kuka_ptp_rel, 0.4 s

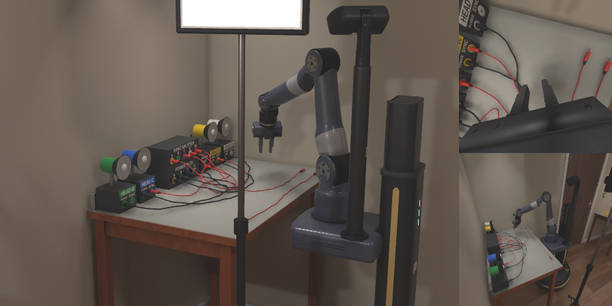R joints 28 19 97 -13 46 36, 437 -241 909, 20 -29 -94, -83 -55 0, 28. Torso joints 382. Base. Camera -654 2156 1563, 45 -86 -25, -89 -46 0

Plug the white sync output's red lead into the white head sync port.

PTP_REL {A1 10.46, A2 2.63, A3 1.75, A4 -6.21, A5 -1.18, A6 17.72}
